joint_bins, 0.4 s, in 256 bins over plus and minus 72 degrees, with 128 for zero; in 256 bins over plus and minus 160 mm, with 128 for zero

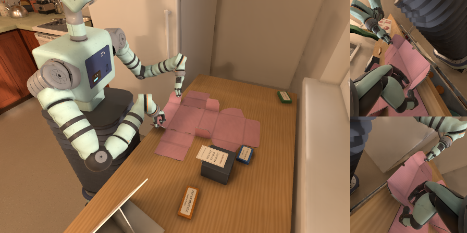R joints 43 32 -56 120 66 -90 26, 358 -9 827, 12 -15 -98, 25 96 -12, 9, tips 14 24 88, 15 56 92, 5 36 62. L joints 12 29 8 112 106 -128 -27, 389 292 827, 14 13 -98, -5 99 13, 9, tips 13 -24 88, 15 -56 92, 5 -36 62. Torso joints 247. Base. Camera 621 -710 1497, -20 75 -63, 97 24 -2

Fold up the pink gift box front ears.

149 109 118 112 142 95 158 11 128 128 129 128 128 128 128 128 128 133 128 108 145 109 121 156 12 129 129 129 128 128 128 128 128 128 128 128 128 128
